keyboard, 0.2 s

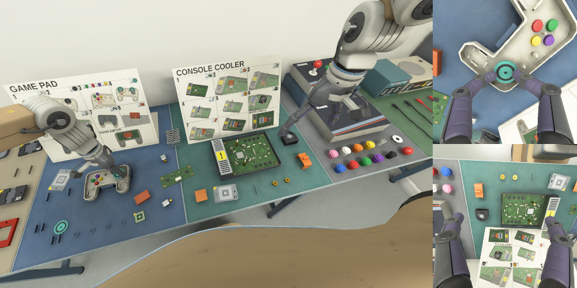R 243 359 292, 0 100 0, -97 0 -25, 126, tips 0 -74 146, 0 74 147. L -366 592 264, 0 100 0, -86 0 50, 24, tips 0 20 146, 0 -20 147. Base. Camera 628, 0 84 55, 100 0 0

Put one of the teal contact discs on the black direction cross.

L> thumb 0 10 2 index 0 -13 3
